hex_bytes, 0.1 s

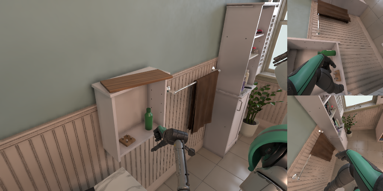R 718 274 941, -77 57 30, 58 41 70, 96, tips 15 -12 123, 21 106 124, 4 106 125, -13 107 122, -28 104 102. L 50 611 675, -61 77 20, -31 0 -95, 40, tips 15 -5 125, 15 -76 125, 6 -43 74, -10 -40 66, -21 -39 60. Camera 704, -1 45 89, 100 2 0

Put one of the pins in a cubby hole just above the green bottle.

8008008008008008000008008008008008008008008008008008008008008008007A97BD85C7E68047E8BA38007EE7FF800800800800800800800800800800800800
